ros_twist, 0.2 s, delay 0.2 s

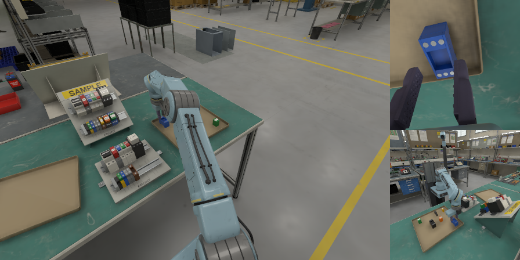R 719 -224 65, 0 0 -100, 0 100 0, 37. Base. Camera 5 131 653, 58 -48 -66, -63 -77 0

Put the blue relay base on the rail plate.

twist: {linear: {x: 0.000, y: 0.000, z: -0.010}, angular: {x: 0.00, y: 0.00, z: 0.00}}
gripper: {position: 0.038}
cmd_vel: {linear: {x: 0.000, y: 0.000}, angular: {z: 0.00}}
